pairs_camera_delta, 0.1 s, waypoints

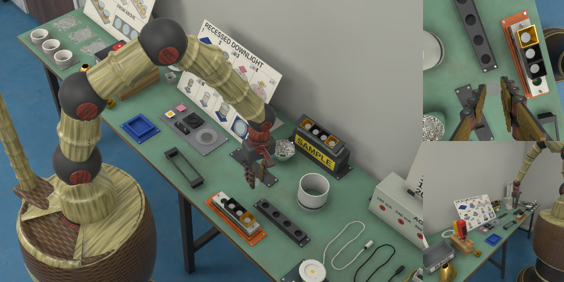R 142 119 1736, 1 67 74, -92 30 -26, 26. Base. Camera 2287, -1 -67 -74

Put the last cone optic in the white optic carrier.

position x=-79 y=+6 z=-7 rotation rx=+0.1 ry=-0.3 rz=+0.3 grip=-3 | base forward=+0 left=+0 turn_left=+0.0
